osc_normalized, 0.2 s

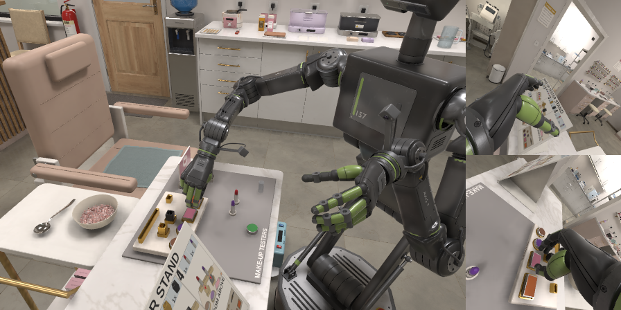R 553 -228 96, 16 -7 -98, 80 60 9, 30, tips 15 25 124, 23 70 125, 6 70 125, -10 40 66, -22 39 59. L 506 151 379, 79 -54 -29, -60 -78 -17, 96, tips 15 12 123, 21 -106 124, 4 -106 125, -13 -107 122, -28 -104 102. Base. Camera 860 415 738, -47 -69 -56, -84 55 2

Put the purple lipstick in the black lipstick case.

[-0.119, 0.032, -0.006, 0.020, 0.035, -0.046, 0.74, 0.007, 0.087, -0.022, -0.006, -0.040, -0.010, 0.000, -0.033, -0.016, 0.000, 0.000, -0.020, 0.002, 0.000, -0.008, 0.000, 0.000, 0.000, 0.000, 0.000, 0.000, -1.00, 0.000, 0.000, 0.000, 0.000, 0.000, 0.000, 0.000, 0.000, 0.000, 0.000, 0.000, 0.000, 0.000, 0.000, 0.000, 0.000, 0.000, 0.000]
